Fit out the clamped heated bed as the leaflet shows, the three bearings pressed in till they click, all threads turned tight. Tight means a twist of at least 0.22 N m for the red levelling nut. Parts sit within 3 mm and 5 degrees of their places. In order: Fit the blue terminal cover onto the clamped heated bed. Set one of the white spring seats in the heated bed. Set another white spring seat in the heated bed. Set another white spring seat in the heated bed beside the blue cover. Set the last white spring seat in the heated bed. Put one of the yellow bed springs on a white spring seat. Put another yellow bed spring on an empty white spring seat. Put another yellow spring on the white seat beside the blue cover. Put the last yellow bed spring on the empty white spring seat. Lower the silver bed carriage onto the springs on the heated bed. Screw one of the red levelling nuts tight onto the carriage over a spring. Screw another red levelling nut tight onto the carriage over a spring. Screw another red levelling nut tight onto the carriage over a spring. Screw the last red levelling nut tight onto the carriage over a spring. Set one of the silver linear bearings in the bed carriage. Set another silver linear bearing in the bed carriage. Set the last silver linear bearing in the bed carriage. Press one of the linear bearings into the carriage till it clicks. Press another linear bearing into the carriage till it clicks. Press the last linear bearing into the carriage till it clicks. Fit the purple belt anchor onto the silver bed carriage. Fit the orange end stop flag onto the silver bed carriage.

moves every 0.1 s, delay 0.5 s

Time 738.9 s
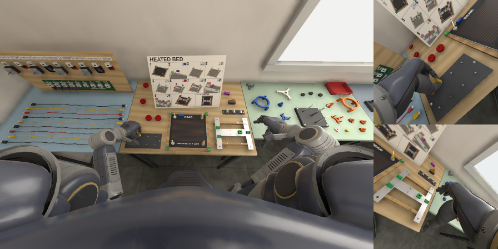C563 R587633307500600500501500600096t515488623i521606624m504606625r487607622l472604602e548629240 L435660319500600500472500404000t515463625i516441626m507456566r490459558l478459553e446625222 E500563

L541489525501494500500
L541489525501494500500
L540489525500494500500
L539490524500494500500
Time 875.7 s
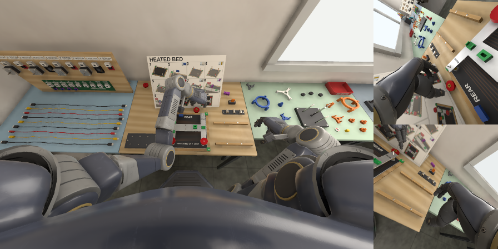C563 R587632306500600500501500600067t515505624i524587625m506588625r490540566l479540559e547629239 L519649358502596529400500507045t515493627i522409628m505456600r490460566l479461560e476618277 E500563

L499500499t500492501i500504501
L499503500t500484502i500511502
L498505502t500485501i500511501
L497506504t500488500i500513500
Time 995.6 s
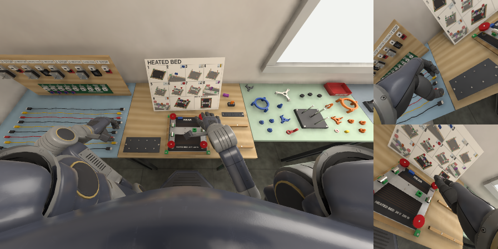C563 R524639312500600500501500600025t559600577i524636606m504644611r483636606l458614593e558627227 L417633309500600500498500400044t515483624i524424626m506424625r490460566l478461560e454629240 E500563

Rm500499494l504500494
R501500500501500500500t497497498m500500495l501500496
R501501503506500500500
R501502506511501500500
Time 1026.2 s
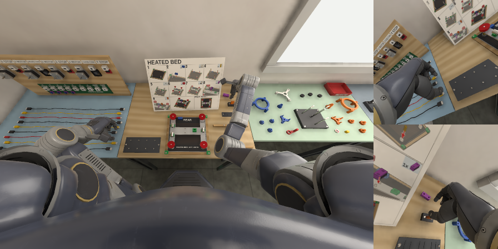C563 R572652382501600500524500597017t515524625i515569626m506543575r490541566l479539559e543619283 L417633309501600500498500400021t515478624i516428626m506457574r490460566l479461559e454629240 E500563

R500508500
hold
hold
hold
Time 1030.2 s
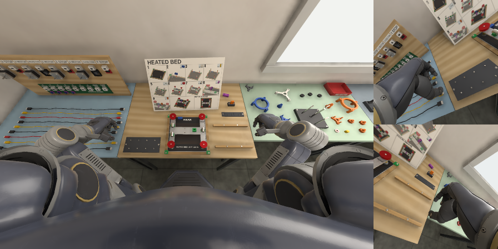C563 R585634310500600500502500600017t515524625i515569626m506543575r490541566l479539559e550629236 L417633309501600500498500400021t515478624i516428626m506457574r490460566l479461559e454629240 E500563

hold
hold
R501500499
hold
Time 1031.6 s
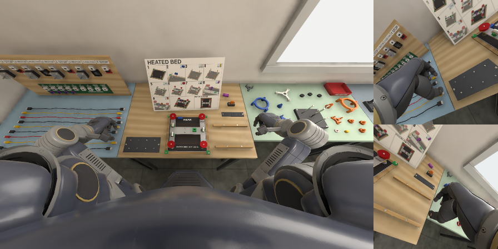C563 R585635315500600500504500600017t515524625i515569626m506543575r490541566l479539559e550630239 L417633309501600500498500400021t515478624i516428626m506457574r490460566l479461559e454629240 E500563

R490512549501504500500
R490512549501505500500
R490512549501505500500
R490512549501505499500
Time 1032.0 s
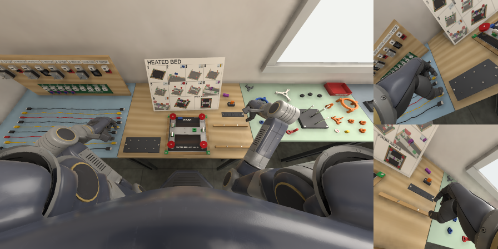C563 R581641337500600499511501599017t515524625i515569626m506543575r490541566l479539559e549630252 L417633309500600500498500400021t515478624i516428626m506457574r490460566l479461559e454629240 E500563

R490512549501505499500
R491512549501505500500
R492513547501505500500
R492514543501504500500
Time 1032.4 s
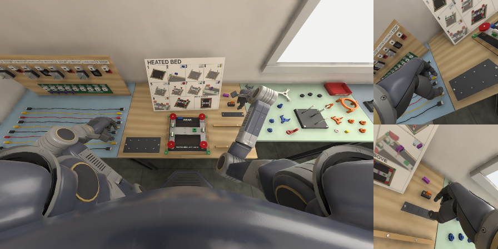C563 R577647359499600499517501599017t515524625i515569626m506543575r490541566l479539559e544626268 L417633309501600500498500400021t515478624i516428626m506457574r490460566l479461559e454629240 E500563

R495514528501503500500
R498512513
R500510503
R500508499
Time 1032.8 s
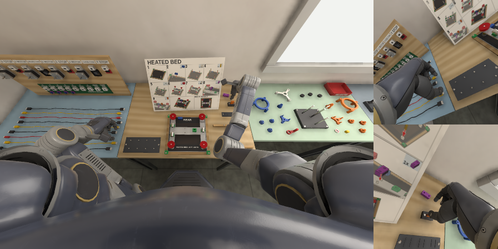C563 R572652381500600499524501597017t515524625i515569626m506543575r490541566l479539559e542619283 L417633309501600500498500400021t515478624i516428626m506457574r490460566l479461559e454629240 E500563

R501505498
hold
hold
hold
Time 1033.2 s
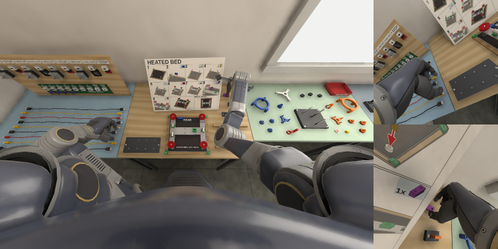C563 R570658392500600500527500596017t515524625i515569626m506543575r490541566l479539559e543613292 L417633308501600500498500400021t515478624i516428626m506457574r490460566l479461559e454629239 E500563

hold
R500495485500499500500
R500491471500497500500e493514478
R500487459500496500500
R500485453500496500500
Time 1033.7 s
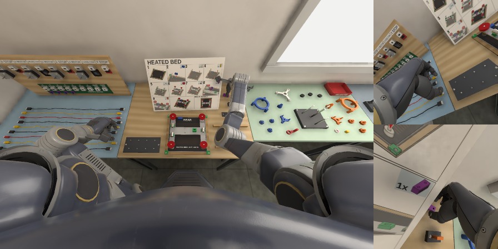C563 R570660392500600500527500596017t515524625i515569626m506543575r490541566l479539559e543613292 L417633309501600500498500400021t515478624i516428626m506457574r490460566l479461559e454629240 E500563

R500485450500496500500
R501485450499496501500
R503485450499496501500
R505485451499496500500
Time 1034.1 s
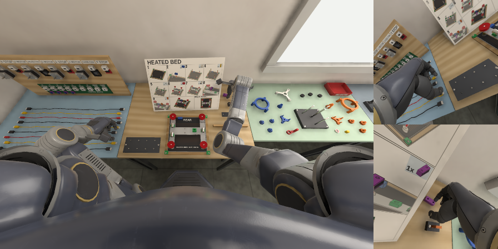C563 R570658384500600500525500597017t515524625i515569626m506543575r490541566l479539559e541617287 L417633308501600500498500400021t515478624i516428626m506457574r490460566l479461559e454629239 E500563

R507484451499495500500
R510484451499495501500
R513485451499496501500
R515486452499496500500
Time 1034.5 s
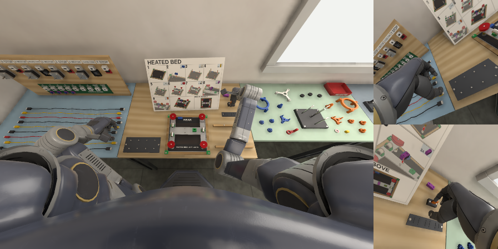C563 R570651363500600501519499598017t515524625i515569626m506543575r490541566l479539559e542625270 L417633309501600500498500400021t515478624i516428626m506457574r490460566l479461559e454629240 E500563

R517485453500496500500
R519485453500496501500
R520486453499496501500
R519486455499496500500
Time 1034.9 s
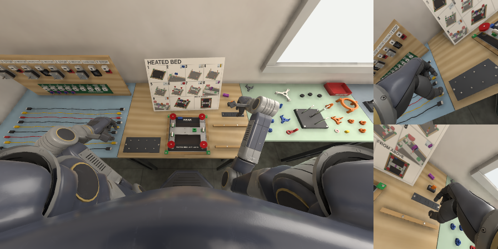C563 R573644342500600501512499599017t515524625i515569626m506543575r490541566l479539559e547629254 L417633309501600500498500400021t515478624i516428626m506457574r490460566l479461559e454629240 E500563

R515488463499497500500
R511492473499497500500
R507496485
hold
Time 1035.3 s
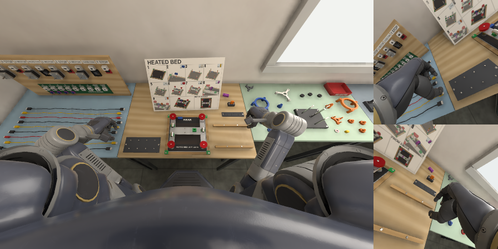C563 R581638321500600501506499600017t515524625i515569626m506543575r490541566l479539559e551630240 L417633309501600500498500400021t515478624i516428626m506457574r490460566l479461559e454629240 E500563

hold
hold
R497503513500502500500
R494507529500503500500
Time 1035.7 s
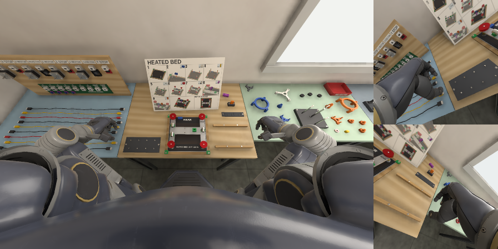C563 R586633307501600500501500600017t515524625i515569626m506543575r490541566l479539559e551629235 L417633309501600500498500400021t515478624i516428626m506457574r490460566l479461559e454629240 E500563

R492510541500504500500
R490512547501504500500
R489512549501504500500
R490512549501505500500
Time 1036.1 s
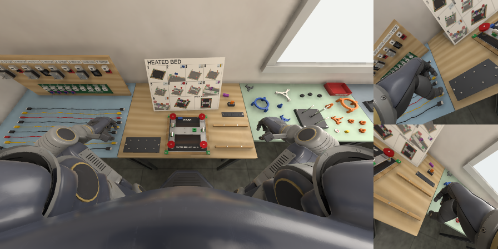C563 R587633307500600500502500600017t515524625i515569626m506543575r490541566l479539559e550629236 L417633309501600500498500400021t515478624i516428626m506457574r490460566l479461559e454629240 E500563

R490512549501505500500e488496535
R490512549501504500500e486493535
R489512550501504500500
R490512550500505499500
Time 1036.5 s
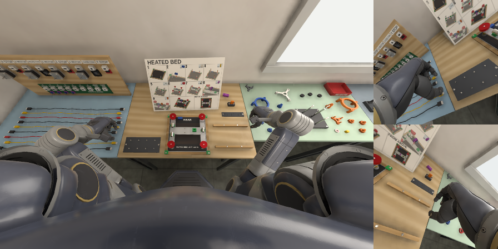C563 R583638326500600500507500600017t515524625i515569626m506543575r490541566l479539559e550630245 L417633309500600500498500400021t515478624i516428626m506457574r490460566l479461559e454629240 E500563

R490513549501505499500
R490512549501505500500
R490512549501505500500
R491512549501505500500
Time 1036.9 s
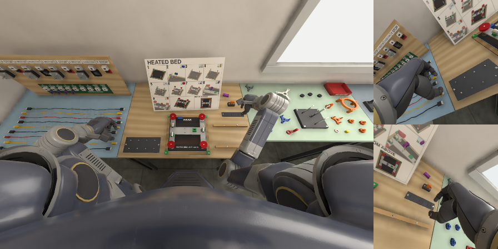C563 R579644348499600500513500599017t515524625i515569626m506543575r490541566l479539559e545628261 L417633309500600500498500400021t515478624i516428626m506457574r490460566l479461559e454629240 E500563

R491514547501505499500
R492514543501504499500
R495513528501503500500
R499512513
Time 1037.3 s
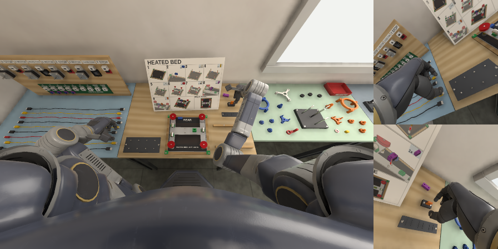C563 R574650371500600499520501598017t515524625i515569626m506543575r490541566l479539559e542623276 L417633309501600500498500400021t515478624i516428626m506457574r490460566l479461559e454629240 E500563

R500511503
R501508499
R501505499
hold
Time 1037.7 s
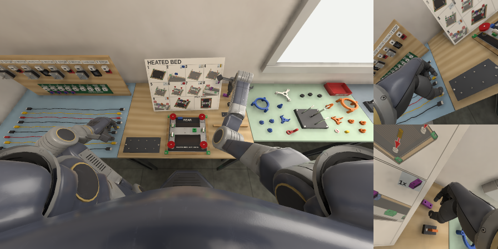C563 R570656390500600499526501597017t515524625i515569626m506543575r490541566l479539559e541614290 L417633309501600500498500400021t515478624i516428626m506457574r490460566l479461559e454629239 E500563

hold
hold
R500499498
hold
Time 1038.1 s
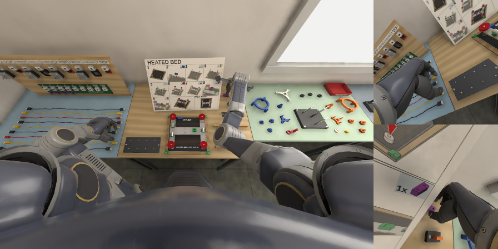C563 R570660392500600500527500596017t515524625i515569626m506543575r490541566l479539559e542612293 L417633309501600500498500400021t515478624i516428626m506457574r490460566l479461559e454629239 E500563

hold
hold
R500495486500499500500
R500490471500497500500
R500487459500496500500e494520469
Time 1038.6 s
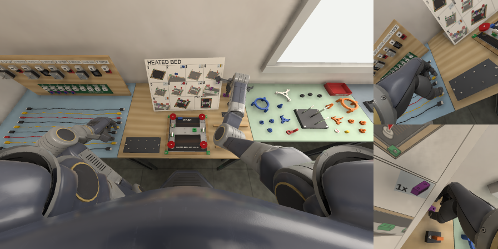C563 R570660392500600500527500596017t515524625i515569626m506543575r490541566l479539559e542613293 L417633309501600500498500400021t515478624i516428626m506457574r490460566l479461559e454629239 E500563

R500485452500496500500e496520464
R500485449500496500500
R501485450500496501500
R503485451499496501500
R505485450499496500500
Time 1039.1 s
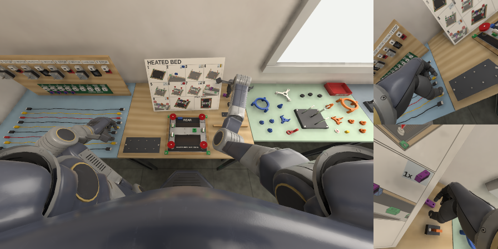C563 R570659388500600500526500597017t515524625i515569626m506543575r490541566l479539559e541616287 L417633308501600500498500400021t515478624i516428626m506457574r490460566l479461559e454629239 E500563

R508485450499495500500
R511485451499495501500
R513485451499496501500
R515485452499496500500
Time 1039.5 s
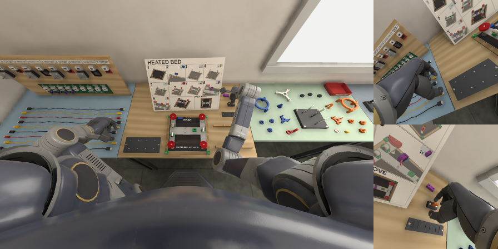C563 R570652366500600501520499598017t515524625i515569626m506543575r490541566l479539559e541625270 L417633309501600500498500400021t515478624i516428626m506457574r490460566l479461559e454629240 E500563

R517486453499496500500
R519486453499496501500
R520485453500496501500
R519486455500496500500
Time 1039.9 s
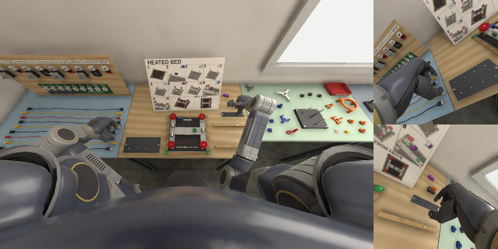C563 R573645344500600501513499599017t515524625i515569626m506543575r490541566l479539559e547629254 L417633309501600500498500400021t515478624i516428626m506457574r490460566l479461559e454629240 E500563

R516489463499497500500
R511491473499498500500
R506495485
hold
